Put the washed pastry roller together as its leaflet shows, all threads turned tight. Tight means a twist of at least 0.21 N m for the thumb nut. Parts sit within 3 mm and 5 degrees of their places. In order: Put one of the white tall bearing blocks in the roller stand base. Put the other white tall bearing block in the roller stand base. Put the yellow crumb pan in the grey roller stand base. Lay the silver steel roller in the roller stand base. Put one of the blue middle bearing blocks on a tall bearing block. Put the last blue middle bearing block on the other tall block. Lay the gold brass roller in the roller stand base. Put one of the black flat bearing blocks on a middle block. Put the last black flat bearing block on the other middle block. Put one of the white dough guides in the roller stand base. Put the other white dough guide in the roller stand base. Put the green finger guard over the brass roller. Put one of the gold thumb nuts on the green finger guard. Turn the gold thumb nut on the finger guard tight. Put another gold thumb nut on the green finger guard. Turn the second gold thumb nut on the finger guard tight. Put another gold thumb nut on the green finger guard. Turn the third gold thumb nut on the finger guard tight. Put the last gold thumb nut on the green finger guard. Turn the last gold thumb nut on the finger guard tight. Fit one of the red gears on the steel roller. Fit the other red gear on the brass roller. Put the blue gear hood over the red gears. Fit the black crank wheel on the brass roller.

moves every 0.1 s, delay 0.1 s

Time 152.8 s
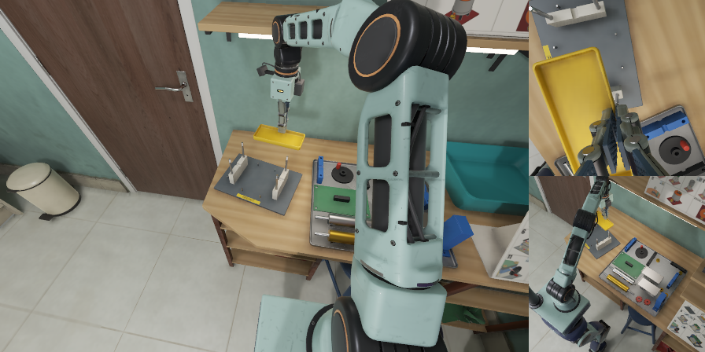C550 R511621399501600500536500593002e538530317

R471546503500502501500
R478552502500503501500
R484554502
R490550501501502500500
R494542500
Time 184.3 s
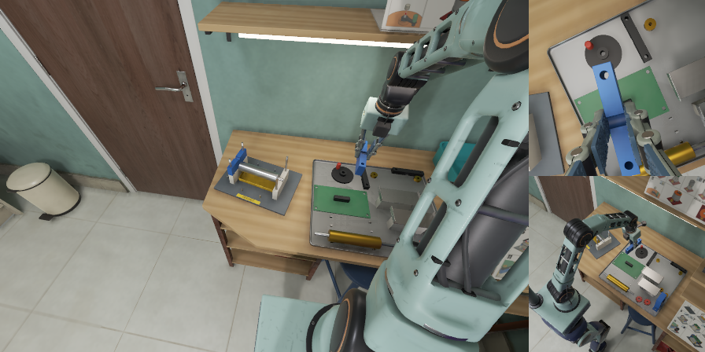C550 R574624374506599516594500467019e551511289

R442505503499503501500
R442507504500503501500
R442510505500502501500
R443512506500502501500e485506512
R451514507501502500500e486508514
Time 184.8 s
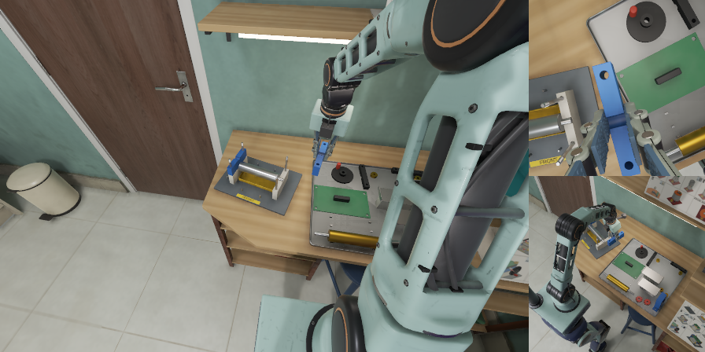C550 R541628376506599514593500462019e539511292

R460513507501502500500
R471510506500502501500
R483507504
R493503502
hold
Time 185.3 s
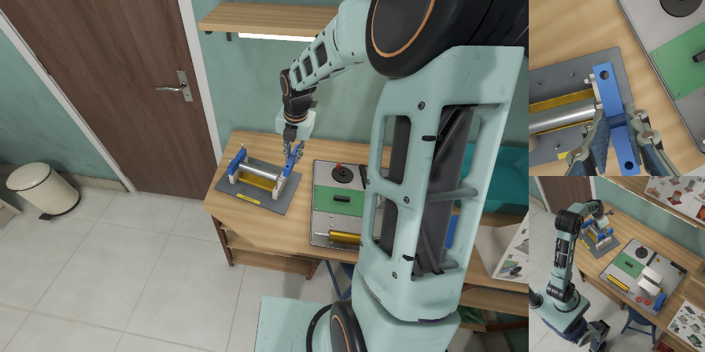C550 R521634379507599514591499459019e533515298

hold
hold
R497501502
R492502504
R487503506500500499500
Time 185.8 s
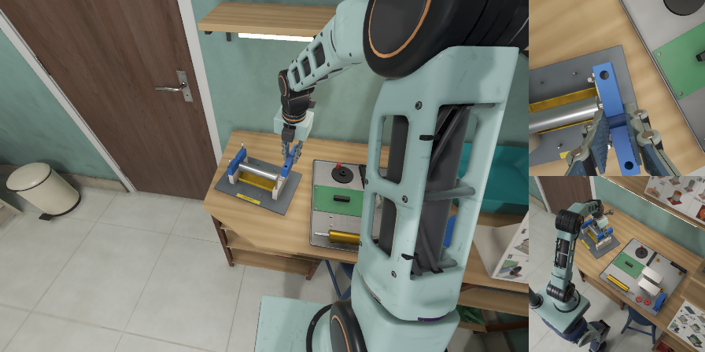C550 R520634380506599515591500459019e532515299

R485505507
R489507505
R495507503
R499506501501500500500
R500505500
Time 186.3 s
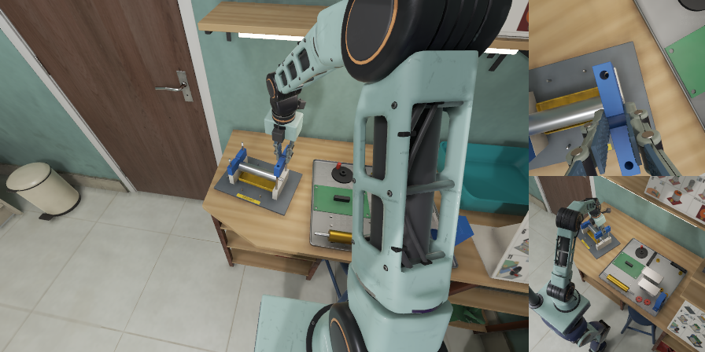C550 R515637383507599514591499459019e529518303

R500504499
hold
R500501500
hold
hold
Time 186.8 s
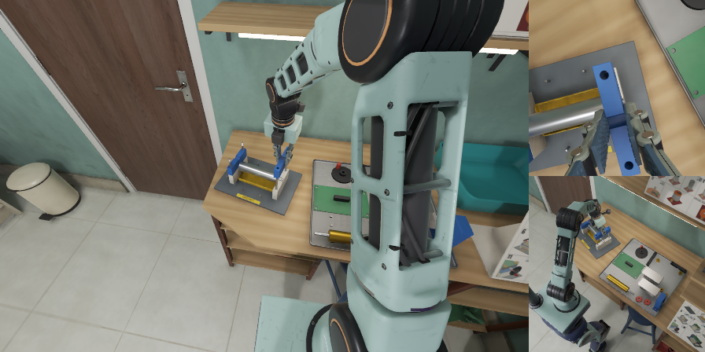C550 R514639383508599515591499459019e529518303

hold
R500500500
R500501500
R500504500499500500500
R500508500
R500514500
R500520499
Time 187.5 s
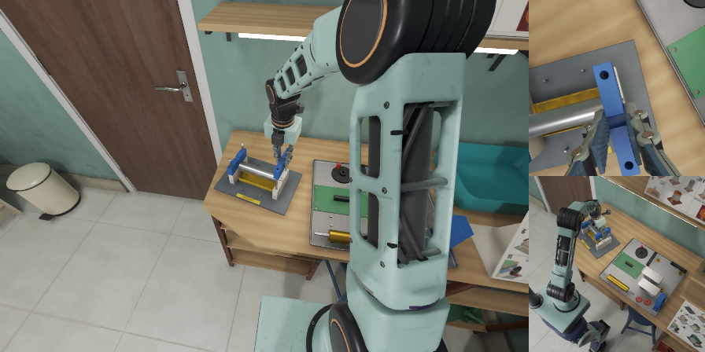C550 R514641383508599514591499459019e528519305

R500526499
R500529500
R500525500
R500519500
R501511499
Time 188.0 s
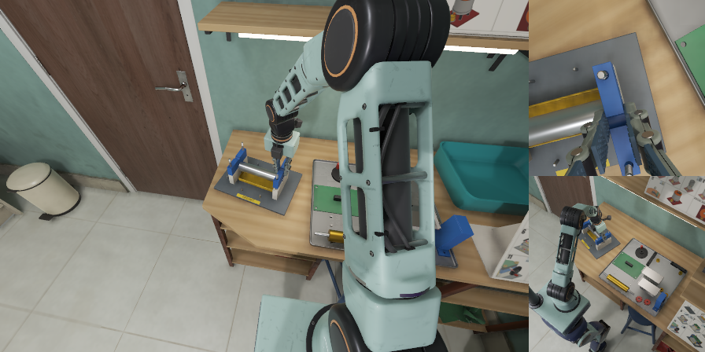C550 R514655383508599514591499459019e527525311

R500505500
R500502500
hold
hold
hold
R500500499500500500510
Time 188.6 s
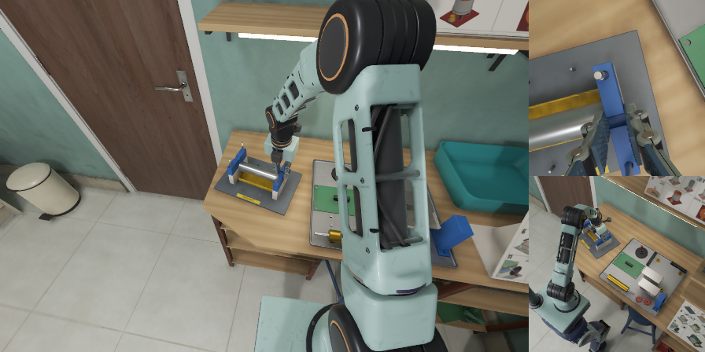C550 R514658383508599514591499459019e526527313

hold
hold
hold
R500499500
R500496500
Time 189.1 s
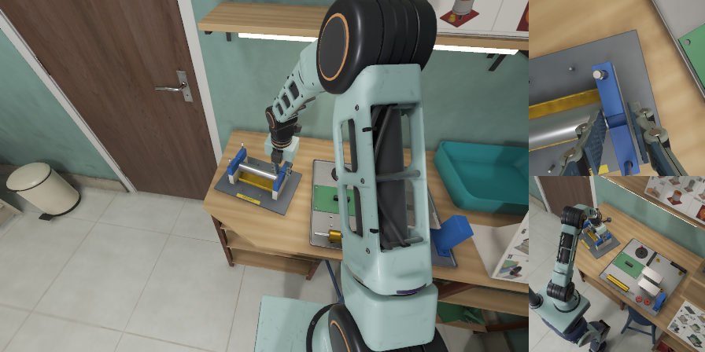C550 R514658382508599514591499459030e526526313

R500491500
R501483499500501500500
R506477495500505502500
R512472489500509505500
R521473481499514508521
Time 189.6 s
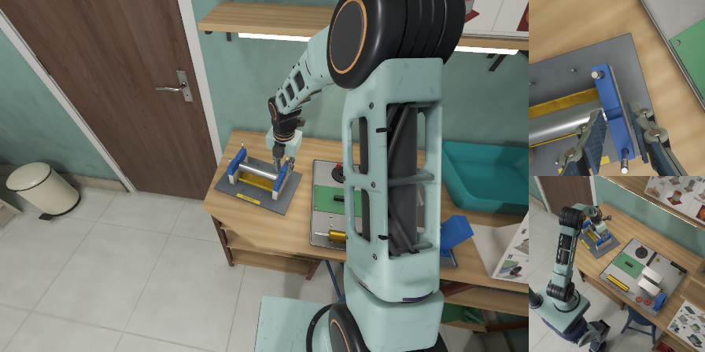C550 R516650381506599514589501455030e528523309

R530478473498518510500
R535486467498520511500
R539493464497521511500
R540499463496521511500
R541503463496522512500
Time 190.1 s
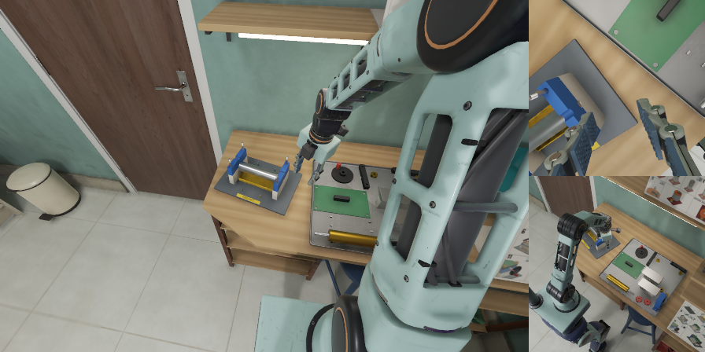C550 R534641364491599512566515426051e541512293

R542506462495522512500
R541508462494521511500
R540510464493520510500
R539513464493521510500
R538517465492521511500e532509499
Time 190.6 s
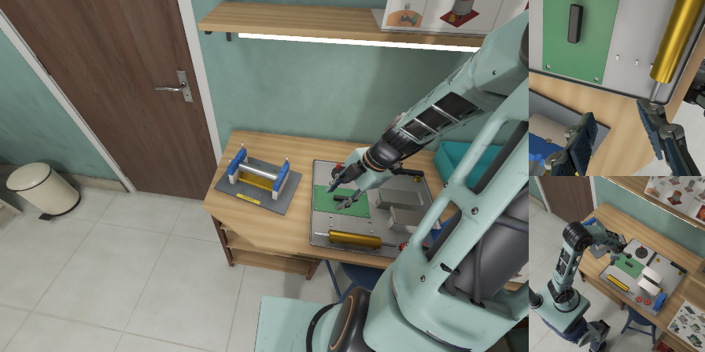C550 R557645344474596510527517405051e554510285

R537522466491520511500e537513503
R534525470491519510500
R526527476492517508500
R518524483494513506500
R511517490496508504500
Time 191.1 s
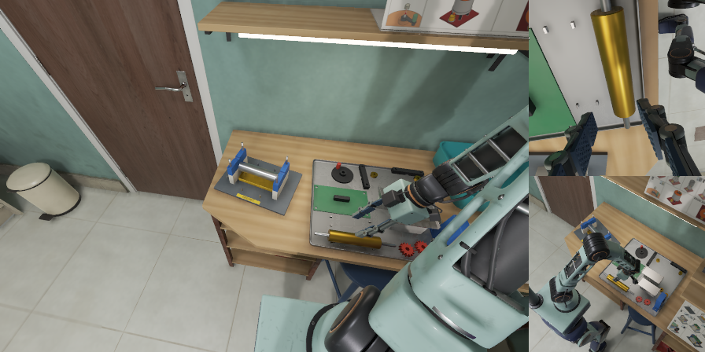C550 R574658328459591508490504401051e573518287

R505509496497504502500
R501504499
hold
R500500500500500499500
hold
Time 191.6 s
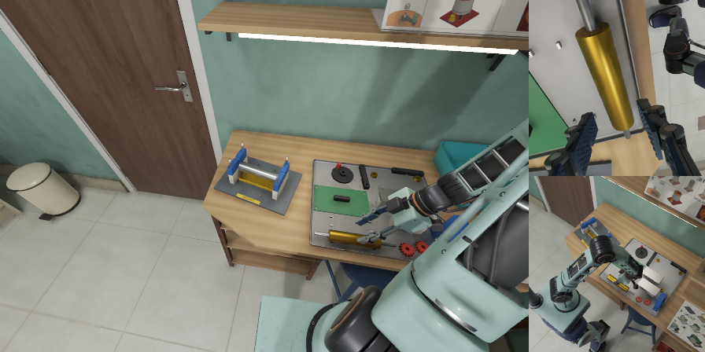C550 R576662326457590507484500401051e578522289

R500502500
R500505500
R500510501
R500516501
R500520501501501500500
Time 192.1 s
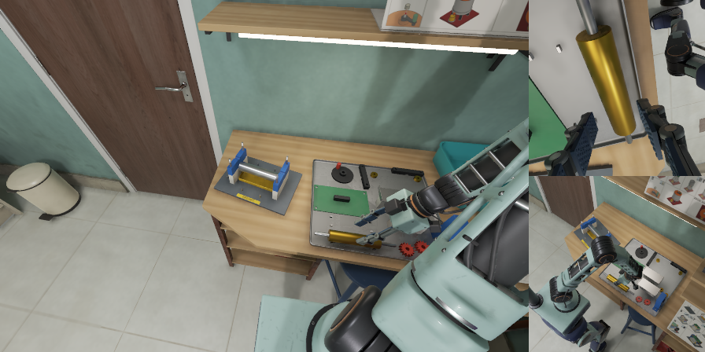C550 R576665326458590507484500401051e579523290

R500521501
R500519500
R500516500
R500512500
R500507500
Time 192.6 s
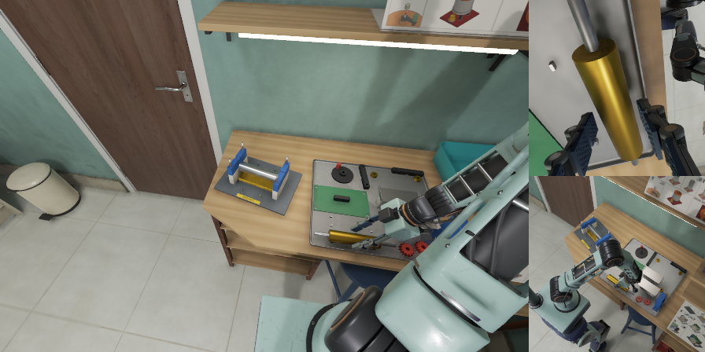C550 R576675326457590508483501401051e586530294

hold
R501501501
R500500501500500500478
R500500500
hold
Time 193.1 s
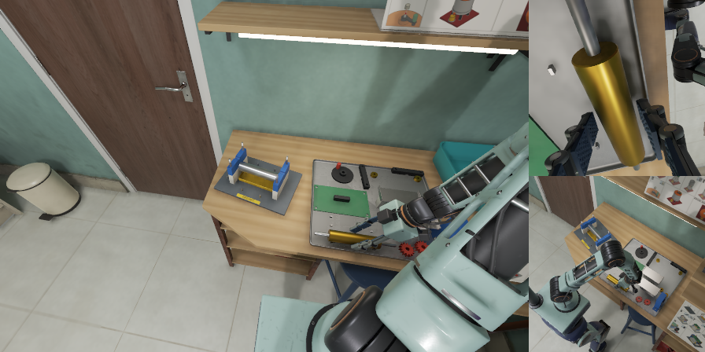C550 R576677326457590508483501401047e587532295

hold
hold
hold
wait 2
R500496500
R498492501
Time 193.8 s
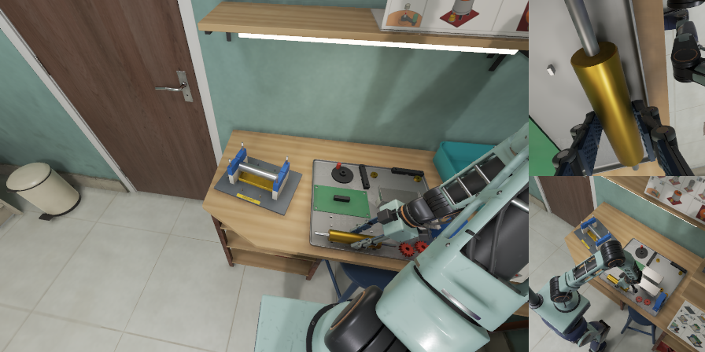C550 R576677326458590508483501401039e587532295

R492481503500501500500
R485472506
R475464511500502500500
R466461516500503500500
R459462519500503500500
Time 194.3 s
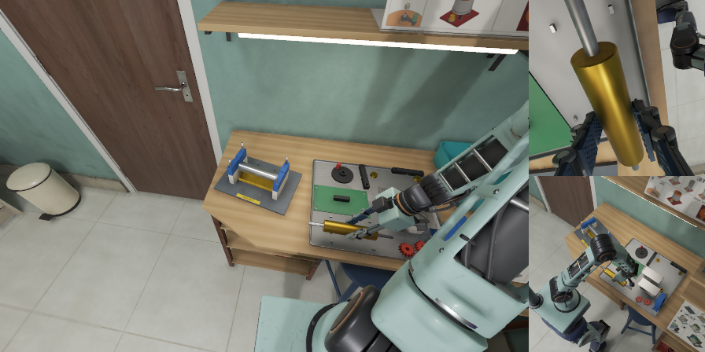C550 R568664330459591509480501402039e577523292

R457466520499503501500
R455469523499503501500
R453471525500503501500
R454473525501503501500
R453474527501503501500
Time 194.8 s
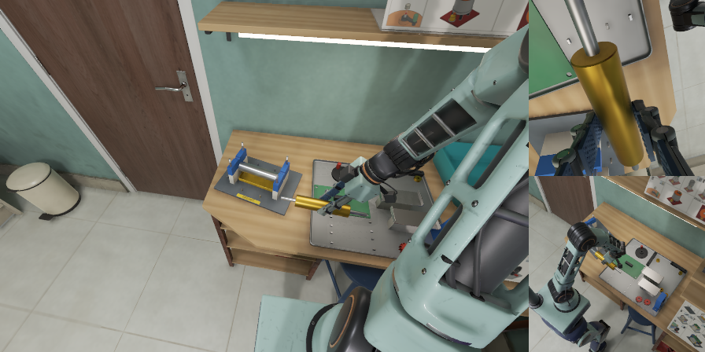C550 R543647343460591511474500403039e557512287

R453476530500504501500
R453479531500504501500
R455483532501503501500
R455486535501503501500
R457491538500503501500
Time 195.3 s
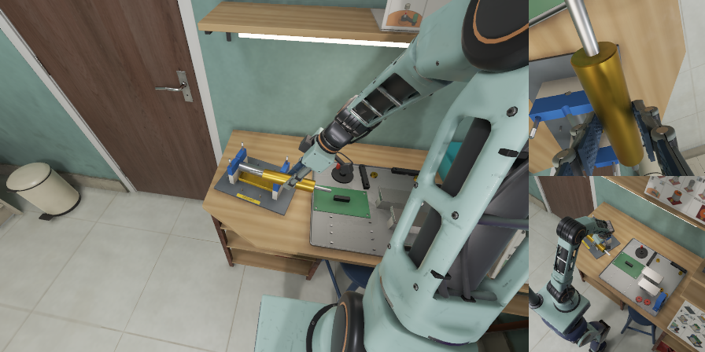C550 R517636360460591514468500405039e545509287

R459497541500504501500
R465506543501504501500
R472514544502503501500
R481520541501503501500
R489522535501503501500
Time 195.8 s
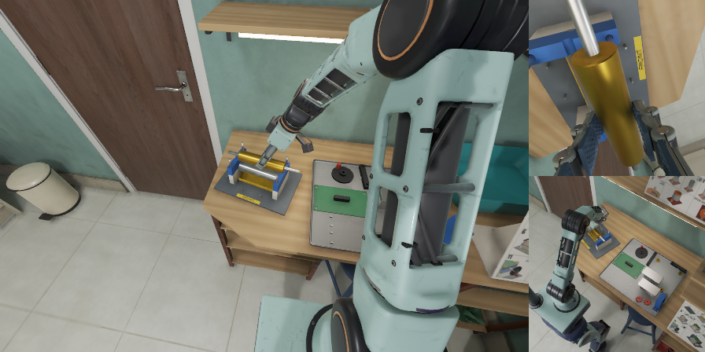C550 R497639382461591516462499407039e537518303

R496517525502503501500
R501510514
R502504505501501500500
R502500502
hold
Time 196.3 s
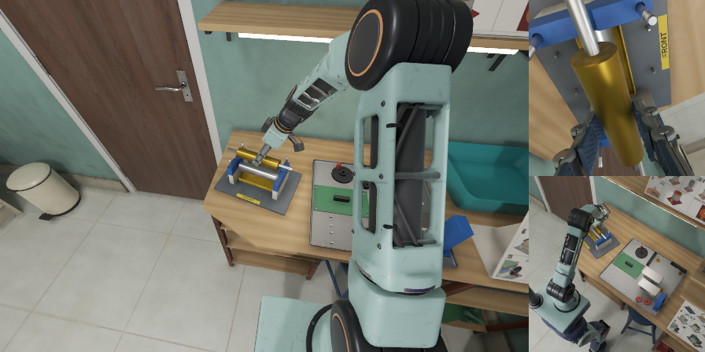C550 R494647392461590518459500409039e535526313

hold
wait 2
R501501499
R501504499
R501510499500499501500
R500513499e507509509
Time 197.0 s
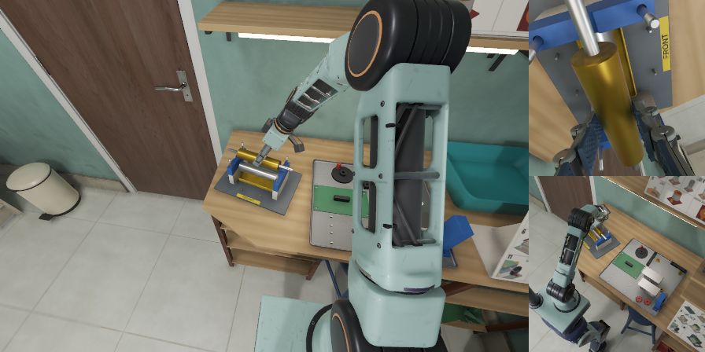C550 R495648392461590518459500409039e535527314

R501514500e506508508
R501511500e503507506
R500507499e502505504
R500503499e501502502
Re501500501
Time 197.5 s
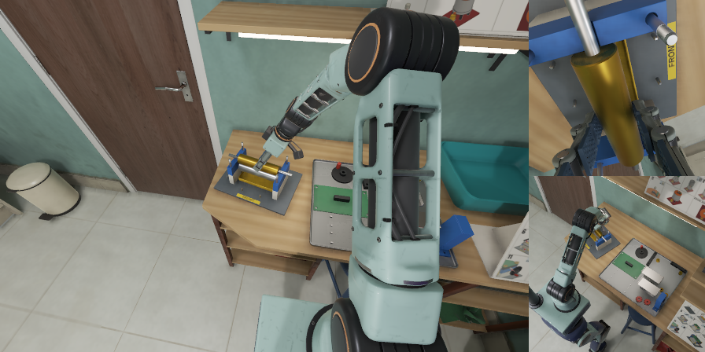C550 R495656392460590517460500409039e537531318

R501499500
hold
hold
R500501500500500500510
hold
hold
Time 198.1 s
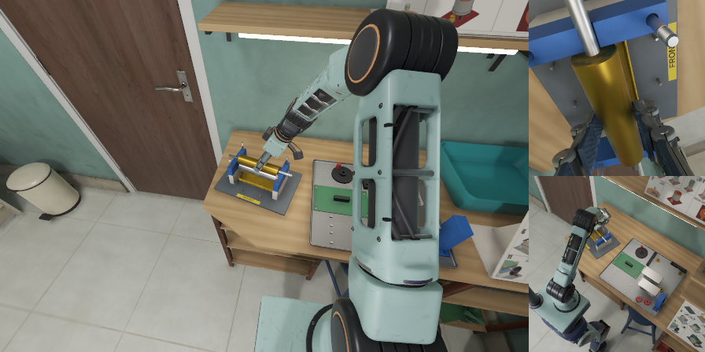C550 R495656392460590517460500409040e537531318

hold
R500499499
R500496499
R501491500
R502484500500500499500
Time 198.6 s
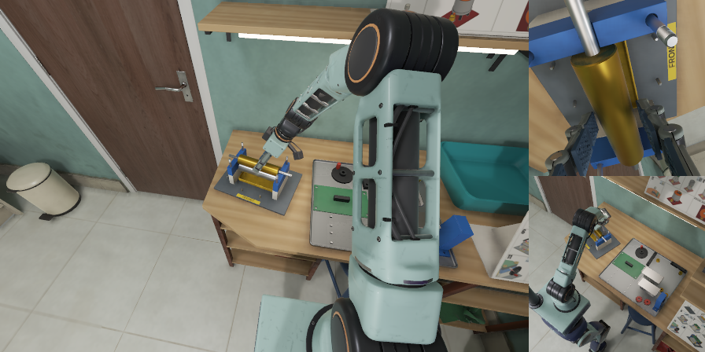C550 R495655392460590517460500409049e537531318

R507477500500499498500
R515472500500498497500
R527474502499498496540
R539480503499497495540
R549488503499496494540
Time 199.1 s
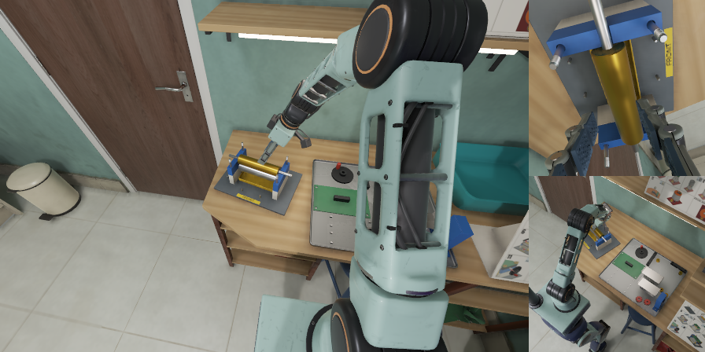C550 R502643392464592517462501408050e536525312

R554495503499496494540
R554501503498496494540
R555505503498496494540
R555507503499496494536
R556509503499496493500
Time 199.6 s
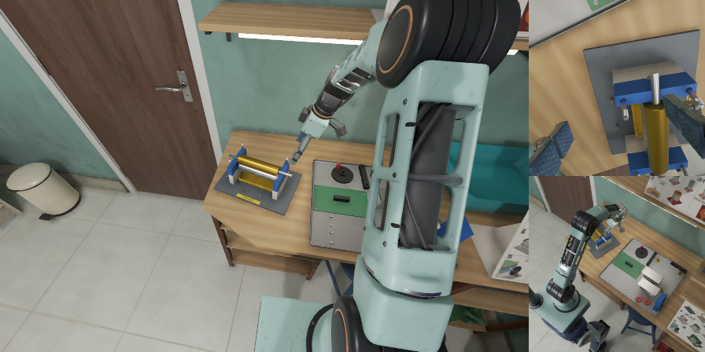C550 R530641394473596512469503405113e543525312

R554510503499496493500
R553512503499496494500
R554513503498496494500
R555514503498496493500e519518510
R554516503499496493500
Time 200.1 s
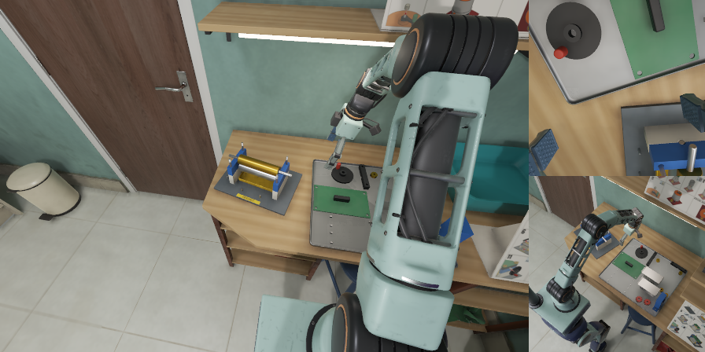C550 R561646395483598507477503403135e552532317

R553517503499496494500
R552518503498496494500
R551521503498496493500
R547523503499496494500
R539523502499497495500
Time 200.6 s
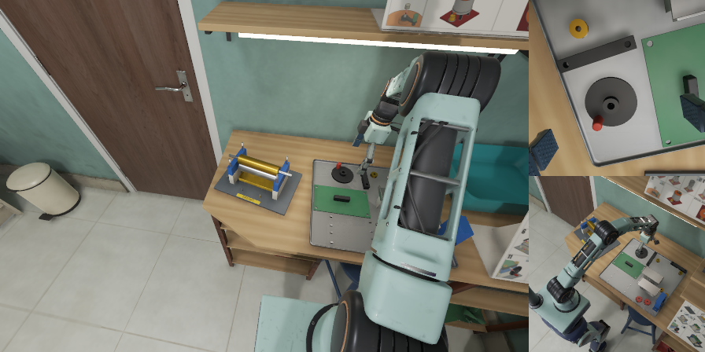C550 R590656397495600502486502401135e562545323

R528520501499498495500
R517515501500499496500
R508508501500499498500
R503503500
hold
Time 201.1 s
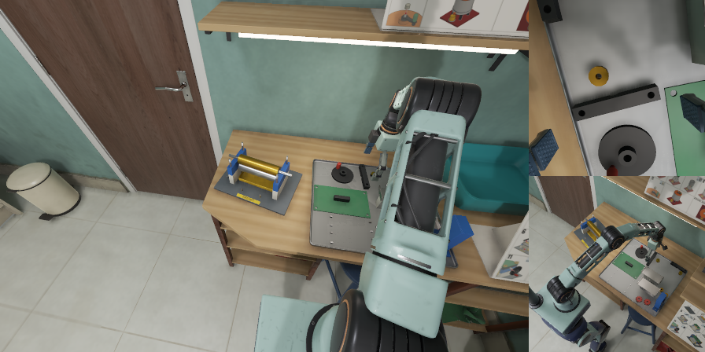C550 R604665397501600500490500400135e567556327

R500500500
hold
R500502501
R499505501
R499511501
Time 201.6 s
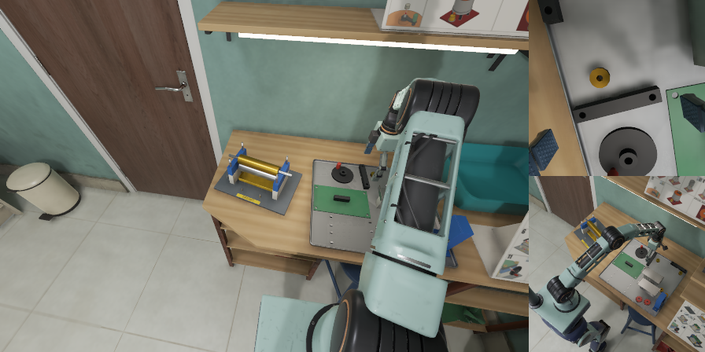C550 R604666397501600500490500400135e567556327

R499518501
R500522501
R500522501
R500520500
R500517500
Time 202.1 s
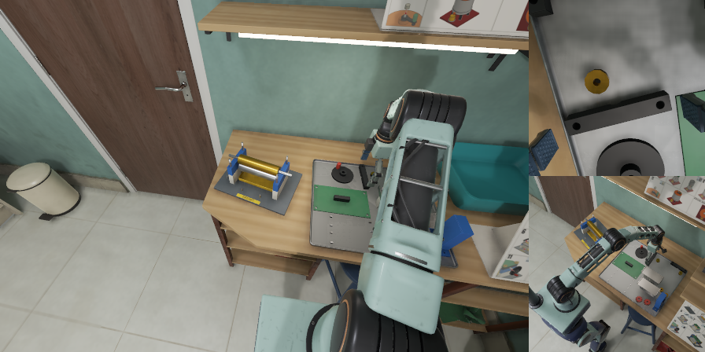C550 R604676398501600500490500400135e568562330

R500512500
R500508500
R500504500
hold
hold
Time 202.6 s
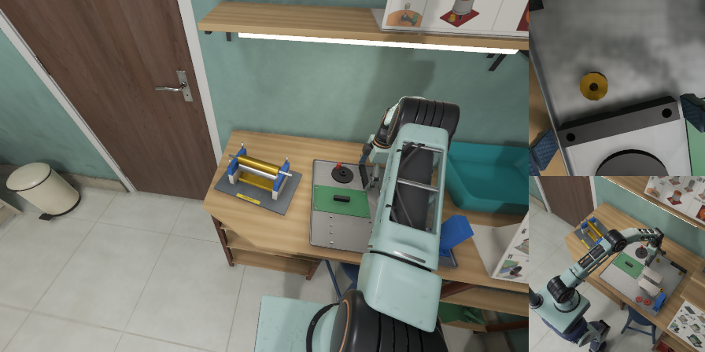C550 R604681398501600500490500400135e569566331

R500500501500500500478
hold
R500500500
hold
hold
R500501499500500500500
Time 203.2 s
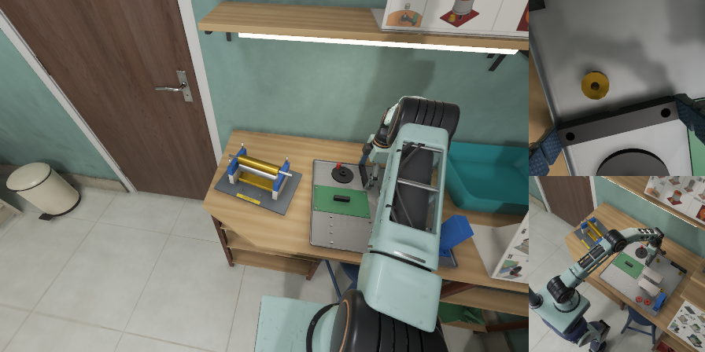C550 R604681398501600500490501400123e569566331

hold
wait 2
R500499500
R499495500
R496486500
R490477499500501500500
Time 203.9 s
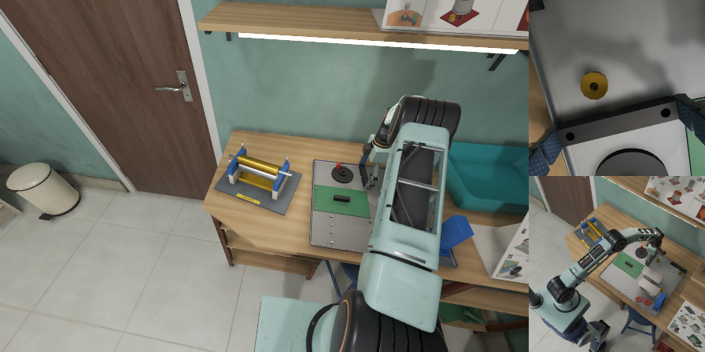C550 R604680398501600500490501400123e568565330

R480470498500502500500
R470467497500503500500
R461468497499503500500
R455470496499504500500
R452473496499504500500
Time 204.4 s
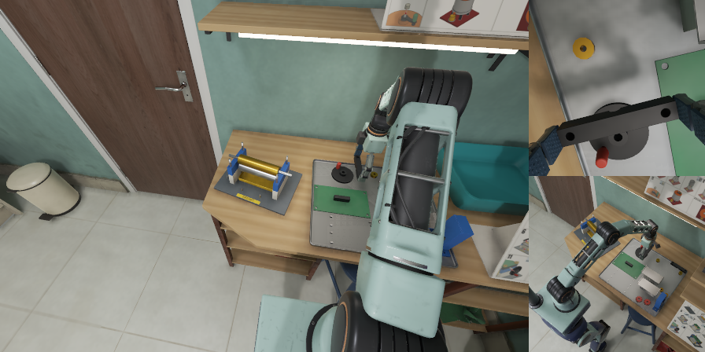C550 R591665397502600501486501401123e559549327

R450475496499503501500
R449477496499503501500
R448478496499504500500
R447479497499504500500e475482489
R446480498500504501500
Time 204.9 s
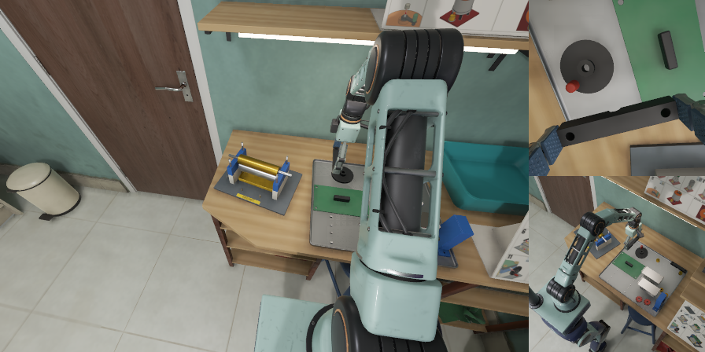C550 R563651395502600501479501402123e543535321

R448482498500504501500
R447484498499503500500
R446485499499503500500
R446487500500504501500
R445488501500504501500
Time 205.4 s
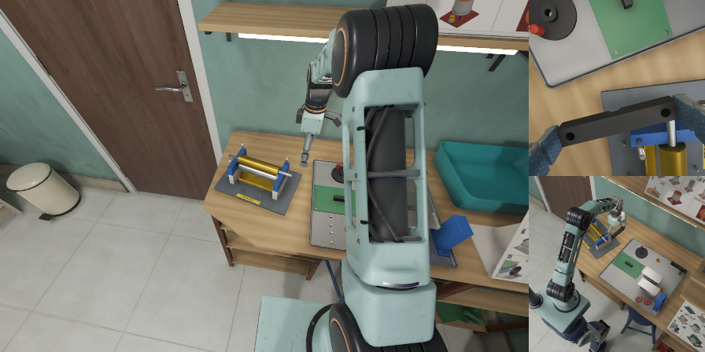C550 R534642393502600500472501404123e529529316

R446490501500503500500
R445494502500503500500
R445496504500504500500
R445500506500504501500
R447505508500503501500
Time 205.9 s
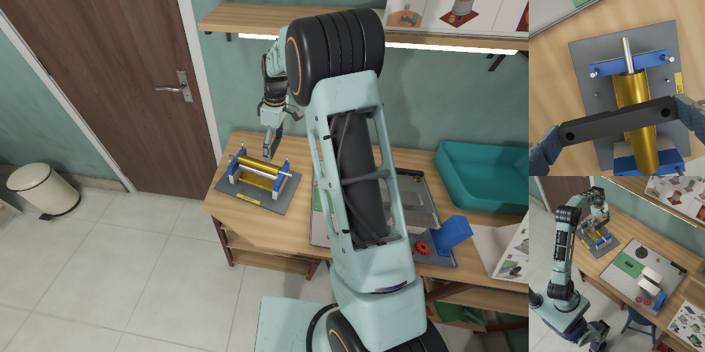C550 R503637395502600501465501406123e515531315

R453509509500503501500
R460511509501503501500
R473509507501502500500
R484506505
R493503503
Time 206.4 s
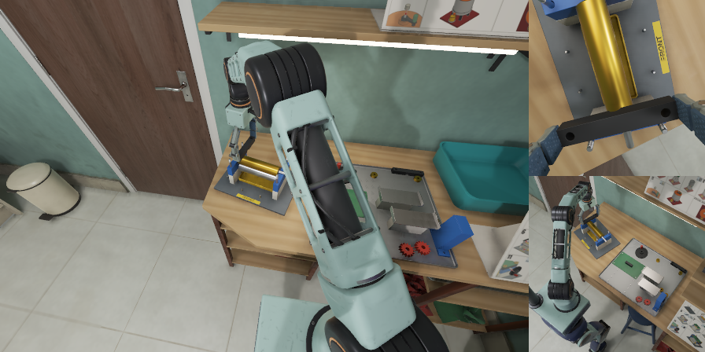C550 R480641399502600501460501409123e504542319

hold
hold
hold
hold
R496500502
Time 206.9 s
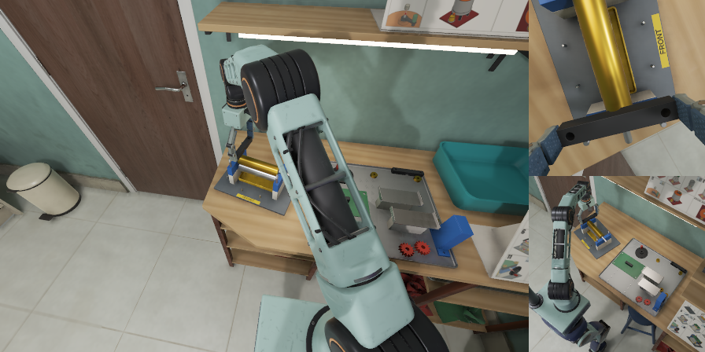C550 R478642399501600501460501409123e503543320

R491501504500501501500
R486502505
R484503506
R488504505
R495507503
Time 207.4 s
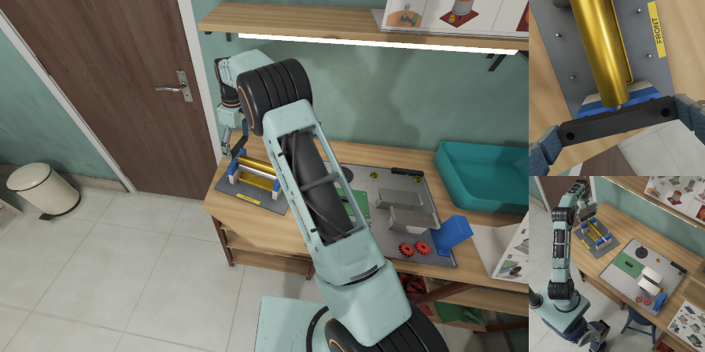C550 R472643402500600501459501409123e500548322

R499507501
R500506500
R500504500
R500502500
R500501500
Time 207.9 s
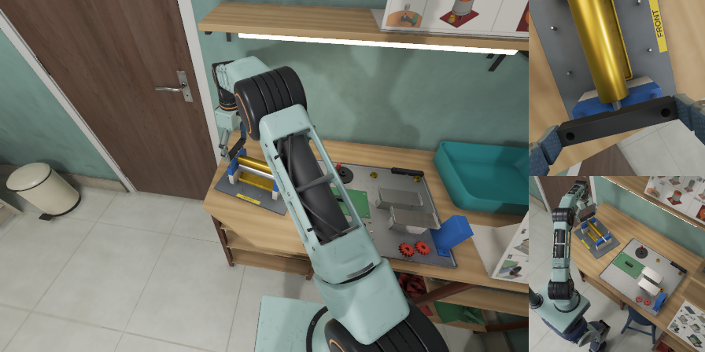C550 R471646402500600501459501409123e499550323

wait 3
R500500500
R500501500
R500503500500499499500
R500506500
R500510500
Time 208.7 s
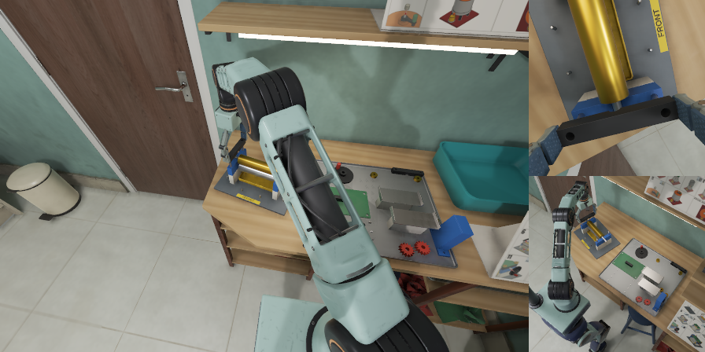C550 R471647402501600501459501409123e499551323

R501514500
R500515500
R500513500501500500500
R500509500
R500505500
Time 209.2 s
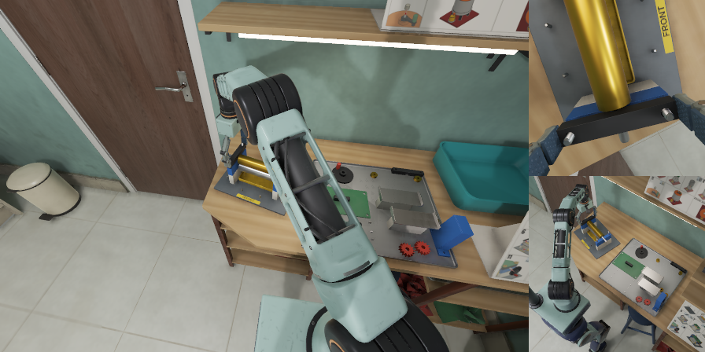C550 R471654402501600501460502409123e498553324

hold
hold
R500501500500500500510
hold
hold
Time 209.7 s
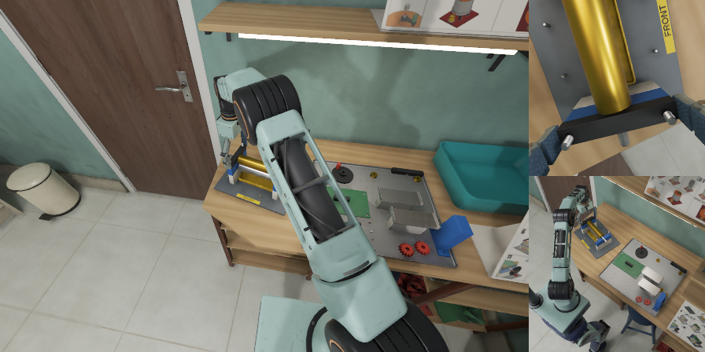C550 R471655402501600501460502409124e498554324

hold
R500498500
R500496500
R503490500500498500500
R509482500501496500500
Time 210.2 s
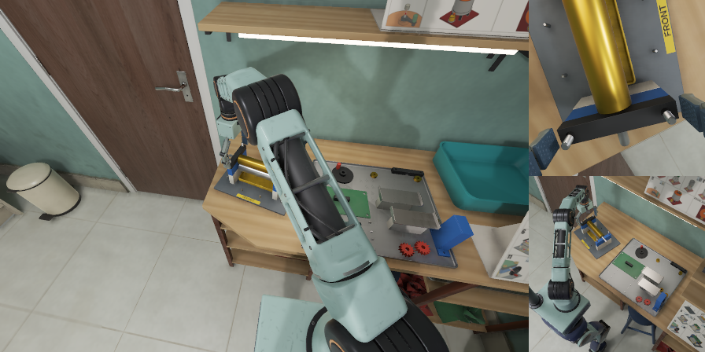C550 R471655402501600501460502409133e498554324

R519476499502493500503
R532474497502489499503
R544477496502487499500
R553484496503485499500
R559490495503484498500e533472489
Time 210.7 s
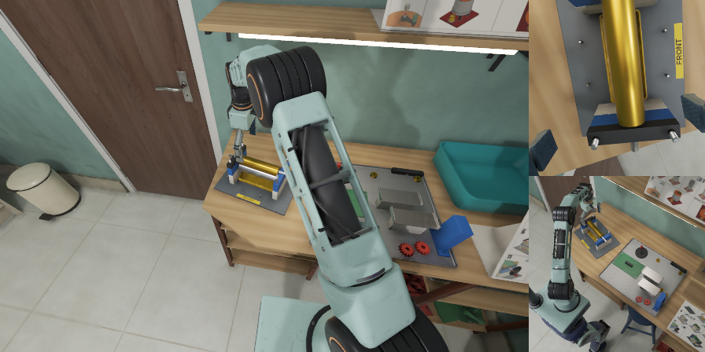C550 R485643401502600505475505403136e506540319

R559494495503484497500
R559497496503484497500
R559499496503484498500
R561500496503483497500
R561501496503484497500
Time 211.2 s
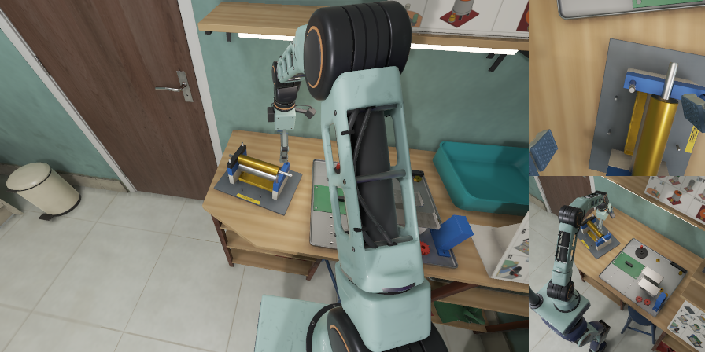C550 R517640399503599512507512401136e524528314

R560502496503484497500
R559503496503484496500
R561504496503484496500
R560505497503484496500
R561505497503484495500
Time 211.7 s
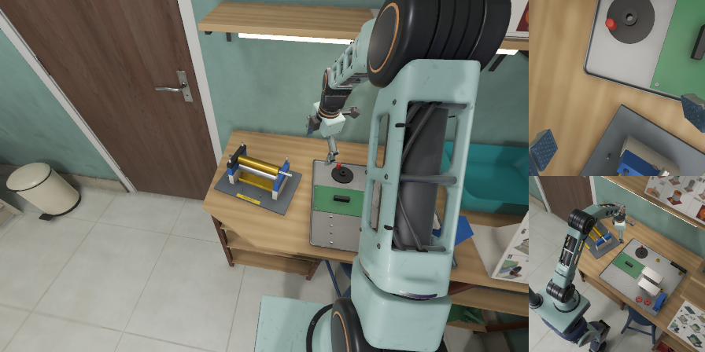C550 R551641397504598519538516409136e541524310

R560506497503484495500
R559507497503484496500
R560508497502484495500e540509495
R561509498503484495500
R559509498503485495500
